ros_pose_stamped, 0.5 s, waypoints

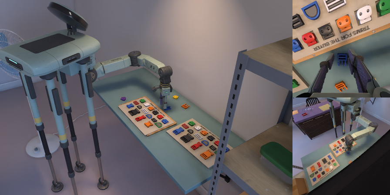R 429 -512 45, 0 -1 -100, 66 75 0, 40. Base. Camera -766 -1286 1042, 66 51 -55, 61 -79 0
pose: {position: {x: 0.4291, y: -0.5117, z: 0.0445}, orientation: {x: 0.355, y: 0.935, z: -0.003, w: 0.001}}
gripper: {position: 0.0404}
base: {forward: 0.0000, left: 0.0000, turn_left: 0.000}

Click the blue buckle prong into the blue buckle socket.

pose: {position: {x: 0.4332, y: -0.5113, z: 0.0431}, orientation: {x: 0.358, y: 0.934, z: -0.002, w: 0.004}}
